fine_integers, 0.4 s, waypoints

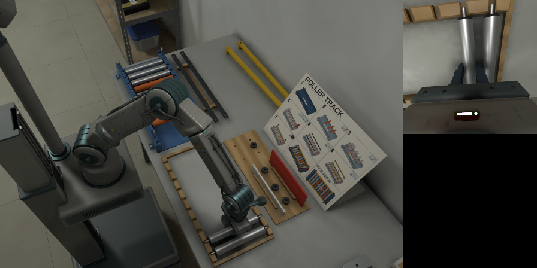R 402 -399 826, 0 0 -100, 2 -100 0, 27. Base. Camera 110 -785 1967, 25 56 -79, 91 -41 0
40185,-39919,82642,31389,261,-3,2729,0,0,0

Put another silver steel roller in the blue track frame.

40207,-39693,87465,31388,262,7,1429,-1,4,-4
